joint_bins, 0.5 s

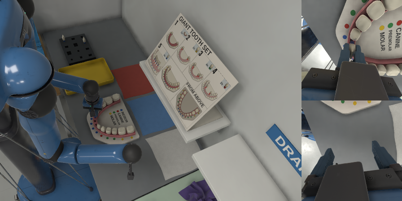R joints 27 -11 117 21 -114 -106, 340 -264 138, 2 36 -93, 100 -5 0, 94. L joints -41 -16 113 0 -98 106, 274 45 80, 0 0 -100, 90 -43 0, 15. Torso joints 772. Base. Camera 163 -695 1252, 30 50 -81, 92 -38 10

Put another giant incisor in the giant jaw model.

128 128 128 128 128 128 255 128 127 127 128 130 126 0 128 128 128 128
